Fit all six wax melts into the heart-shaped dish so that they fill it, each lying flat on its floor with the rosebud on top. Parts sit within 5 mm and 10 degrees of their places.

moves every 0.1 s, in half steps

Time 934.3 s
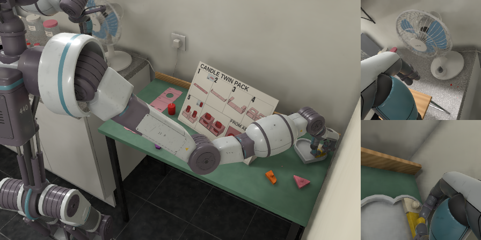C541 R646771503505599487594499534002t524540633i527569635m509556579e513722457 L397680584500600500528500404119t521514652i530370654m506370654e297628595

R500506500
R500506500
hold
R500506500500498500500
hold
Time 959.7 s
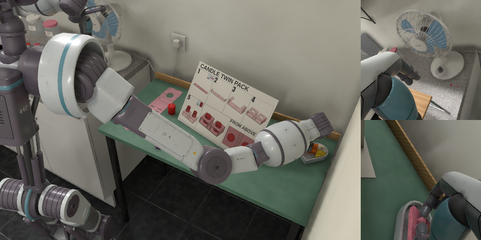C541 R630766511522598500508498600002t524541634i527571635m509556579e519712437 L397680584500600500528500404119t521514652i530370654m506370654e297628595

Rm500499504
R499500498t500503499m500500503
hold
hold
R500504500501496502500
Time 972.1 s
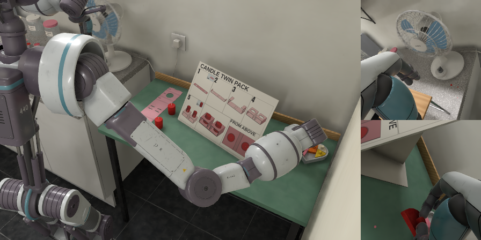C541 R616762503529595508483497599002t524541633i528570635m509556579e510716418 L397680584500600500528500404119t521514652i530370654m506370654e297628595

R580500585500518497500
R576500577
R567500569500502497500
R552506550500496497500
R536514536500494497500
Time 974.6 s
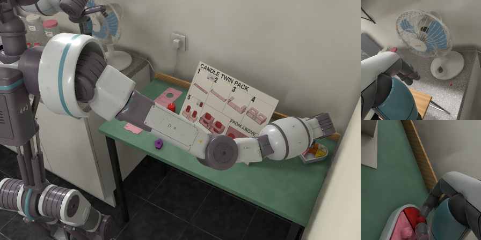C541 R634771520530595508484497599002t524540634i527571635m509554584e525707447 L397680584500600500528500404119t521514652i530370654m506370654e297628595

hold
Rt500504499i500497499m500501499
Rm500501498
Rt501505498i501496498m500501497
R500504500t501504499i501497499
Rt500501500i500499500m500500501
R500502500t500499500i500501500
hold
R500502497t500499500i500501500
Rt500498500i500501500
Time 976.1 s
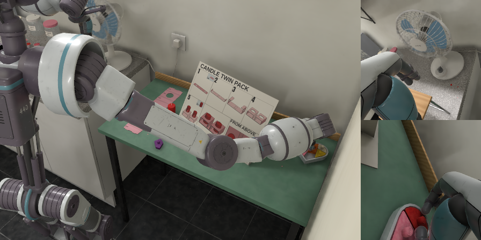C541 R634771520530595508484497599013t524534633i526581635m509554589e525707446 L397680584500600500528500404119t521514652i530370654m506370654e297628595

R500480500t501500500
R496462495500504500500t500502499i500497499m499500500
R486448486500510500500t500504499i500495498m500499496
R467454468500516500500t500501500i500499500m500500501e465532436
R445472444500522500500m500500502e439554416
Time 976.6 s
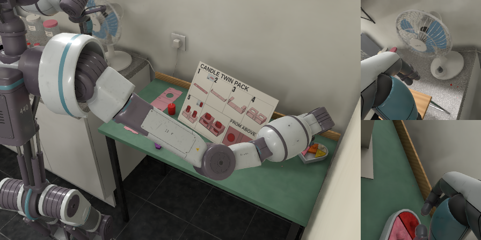C541 R630762516530595505492497600009t524536632i526579634m509554591e522709438 L398680585500600500528500404119t521514652i530370654m506370654e297628595

R431488422500520500500t500501500i500499500m500501501e424558404
R425490411t500501501i500500501m500500501
R425486409500496500500t500501500i500499500m499500500
R426488406498480501500m500500501
R425486409498468501500
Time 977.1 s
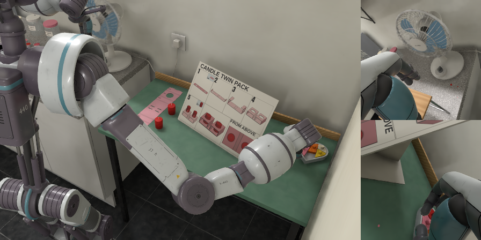C541 R611759494531595505491497600009t524537633i526579635m508554593e505719415 L397680584500600500528500404119t521514652i530370654m506370654e297628595

R422484417500462500500
R412486427500462500500
R402486440498464501500
R394488459498468501500
R387492477500472503500
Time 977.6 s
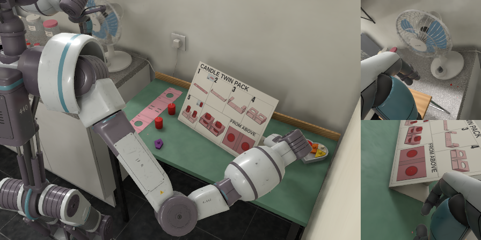C541 R588755480530594514463498593009t524537633i526579635m509554593e491720397 L397680584500600500528500404119t521514652i530370654m506370654e297628595

R384496492500474503500
R385498506501474502500
R386502521501474502500
R390506531501478502500e450520486
R391508540501482502500e453522492
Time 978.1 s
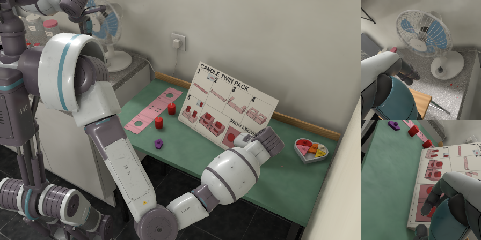C541 R559755484527594520445498584009t524537633i526579635m509554593e477724388 L397680584500600500528500404119t521514652i530370654m506370654e297628595

R392514544501484502500e452522494
R392516547501488502500e451520496
R393518549501490502500e449522500
R395520547e447524501
R396520549501494502500e448524502
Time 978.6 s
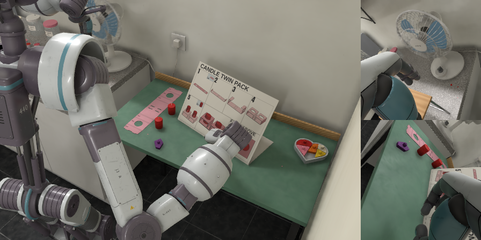C541 R533759495526594522439498579009t524537633i526579635m509554593e464729387 L397680584500600500528500404119t521514652i530370654m506370654e297628595

R396520549e447522504
R396514549e447520506
R395512547501498502500e447520506
R395508545e449520507
R393502546501496502500e451520508
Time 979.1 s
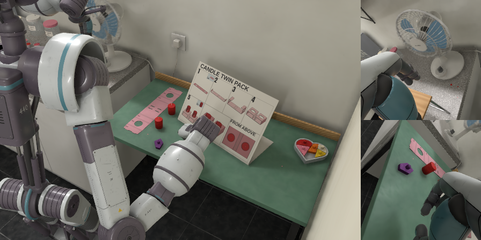C541 R506762507525594523437498578009t524537633i526579635m509554593e450735388 L397680584500600500528500404119t521514652i530370654m506370654e297628595

R393500546e457514506
R395500545501496502500e470504498
R398502542500496500500e496490485
R409498539501494502500e514484482
R423492535501494502500e511494494
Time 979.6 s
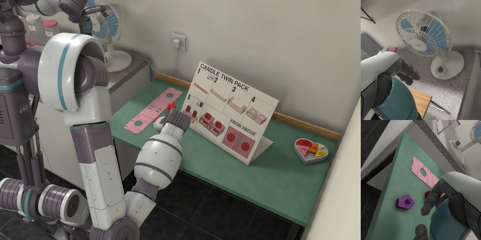C541 R481761518524594524434498575009t524537633i526579635m509554593e445735387 L397680584500600500528500404119t521514652i530370654m506370654e297628595

R441490529e499506508
R456494522e491512515
R474496515e493510511
R489496509
hold
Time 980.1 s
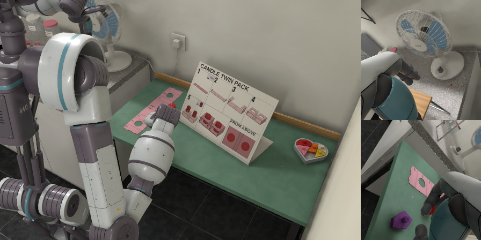C541 R473760522524594525434497575009t524537633i526579635m509554593e445737390 L397680585500600500528500404119t521514652i530370654m506370654e297628595

hold
hold
R497512505
R495522509
R493532513
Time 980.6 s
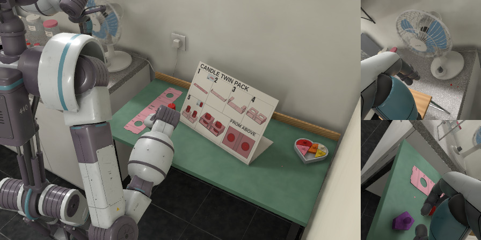C541 R472763523524594525434497575009t524537633i526579635m509554593e444737390 L397680584500600500528500404119t521514652i530370654m506370654e297628595

R493536513
R493540513e506496495
R495538509e526486485
R498534504
R500528500
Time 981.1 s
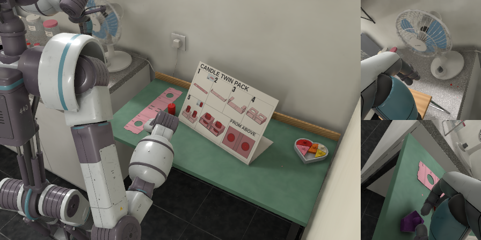C541 R471772525524594524434497575009t524537633i526579635m509554593e446736389 L398680584500600500528500404119t521514652i530370654m506370654e297628595

R500520500
R499514498
hold
R499504498500498500500i500501501
R502504499t500500501
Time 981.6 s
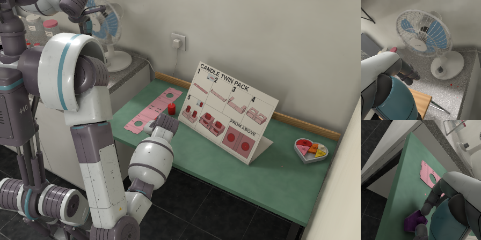C541 R471774525523594525433497574008t524537633i526578634m509554593e446736389 L397680584500600500528500404119t521514652i530370654m506370654e297628595

hold
hold
Rt500502500i500498501
Rt500504500i500496501
hold
Rt500499500i500496501
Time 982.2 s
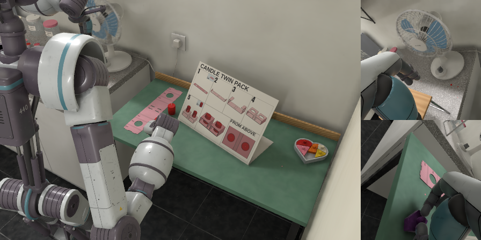C541 R471774525523594525433497574004t524540633i527576635m509554593e446736389 L397680584500600500528500404119t521514652i530370654m506370654e297628595

Ri500496501
Ri500496501
Ri500496501
Ri500496501
Rt500502500i500501501
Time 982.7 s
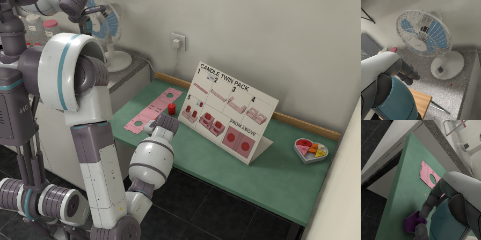C541 R471774525523594525433497574004t524538633i527570635m509554593e446736389 L397680584500600500528500404119t521514652i530370654m506370654e297628595

Rt500505499i500500499m500500497
Rt500507498i500499499m500499496
Rt501505498
Rt501505499i501497500m500500496
Rm500500496
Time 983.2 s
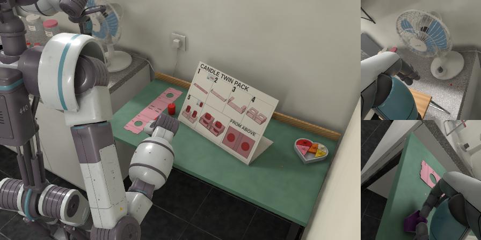C541 R471774525523594525433497574001t524540633i528571634m509554588e446736388 L397680584500600500528500404119t521514652i530370654m506370654e297628595

Rm500500496
Ri500497499m500500496
hold
Rm500500496
hold
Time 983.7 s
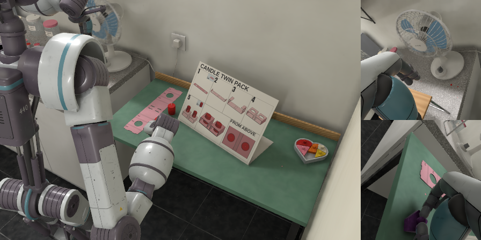C541 R471774525523594525433497574001t524541633i527570634m509554582e446736388 L397680584500600500528500404119t521514652i530370654m506370654e297628595

Rm500501497
hold
R500502500
R500492500m500501499
R502480499
R508462497t501503498
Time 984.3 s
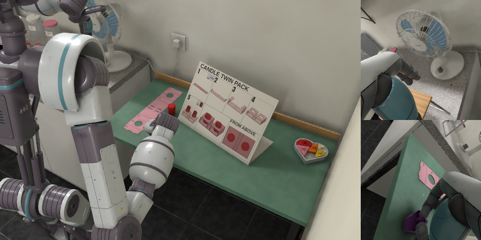C541 R471771525523594525433497574002t524541633i527571634m509556579e447735388 L397680585500600500528500404119t521514652i530370654m506370654e297628595

R518452491t500502499i500499500m500500501e519494495
R540454476t500501499m500499503e527484486
R563462463m500499504e536472474
R583478450t500502499e540462463
R596486444t501503499i501497499m500500501e537458463
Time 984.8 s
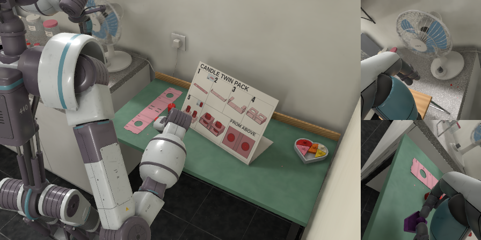C541 R485762517523594525433497574002t524540633i527571635m509555583e454730384 L397680584500600500528500404119t521514652i530370654m506370654e297628595

R604496438t501504499m500500499e533458464
R607498441t501503499m500501498e530462466
R605504440e529466475
R607500441t500504499i500497498m500501498e528470481
R605498440i500496498m500500498e529472485
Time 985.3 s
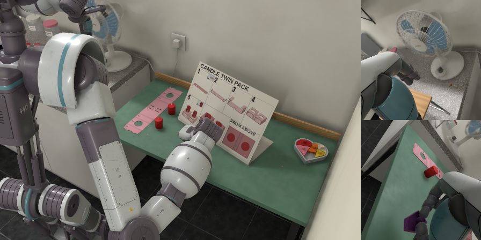C541 R512761502523594526433496574002t524541633i527571635m509556580e462721377 L397680584500600500528500404119t521514652i530370654m506370654e297628595

R607502439e530474486
R605502440e532476492
R607498441t501503499e533480497
R605500440499504498500
R604502438497508500500
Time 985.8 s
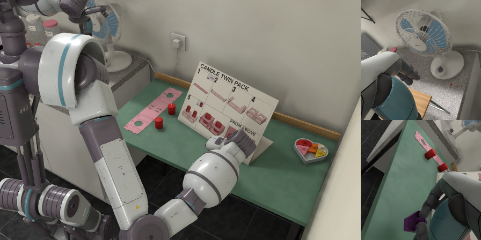C541 R536762488523594525434496575002t524541633i527571635m509556579e470715375 L397680584500600500528500404119t521514652i530370654m506370654e297628595

R608498446499516498500
R608500450499524498500t501504498
R611502456499530498500t500505498i501495498m500500499
R614500464499532498500
R618500476499534498500
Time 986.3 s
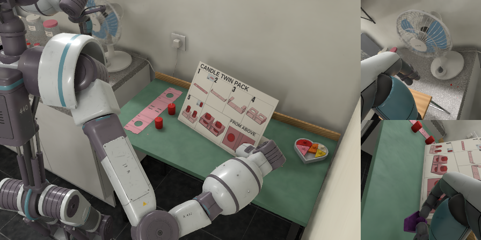C541 R566762475528594519452496588002t524541633i527571635m509556578e477714377 L397680584500600500528500404119t521514652i530370654m506370654e297628595

R620500487499536498500
R619500503499538498500
R619500516500538497500
R616500531500538497500
R613500543499536498500
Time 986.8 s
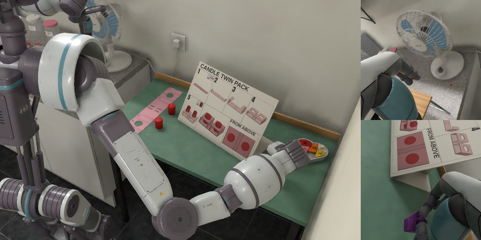C541 R596762477532594510481496598002t524541633i527571635m509556578e491714388 L397680584500600500528500404119t521514652i530370654m506370654e297628595

R609500557499536498500
R606500567499536496500
R601502570499534496500
R597498571500532497500
R590498566500528497500
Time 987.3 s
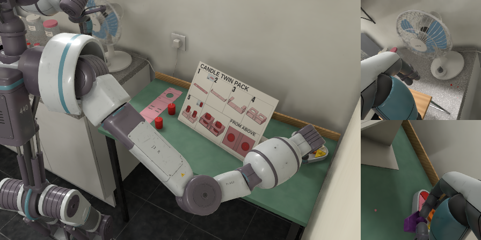C541 R622762492533595500509497600002t524541633i527571635m509556578e508711406 L397680584500600500528500404119t521514652i530370654m506370654e297628595

R580500559500522497500
R564508549500516497500
R548514538500510497500
R526522523
R509524511
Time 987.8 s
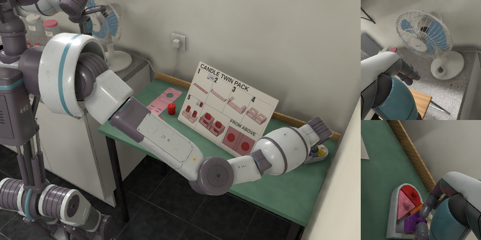C541 R635765501533594496519497598002t524541633i527571635m509556578e518707421 L398680585500600500528500404119t521514652i530370654m506370654e297628595

R500520503
R498508501t501503499i501496498m500500501
Rt501502500i500498499m500500502
Rm500499504
Rm500499504
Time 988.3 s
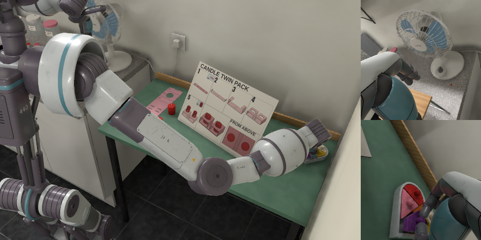C541 R635766501534594497519497598002t524540634i527571635m509555581e518709421 L397680584500600500528500404119t521514652i530370654m506370654e297628595

R498502501m500499504
R498504501
R498508501
R501508502
R500510500
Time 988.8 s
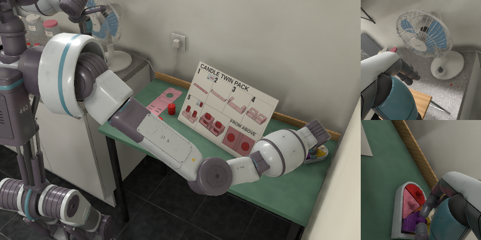C541 R635768501534594497519497598002t524540634i527571635m509554584e517709422 L397680584500600500528500404119t521514652i530370654m506370654e297628595

R500508500
R499510498
R500508500
R500510500
R500508500
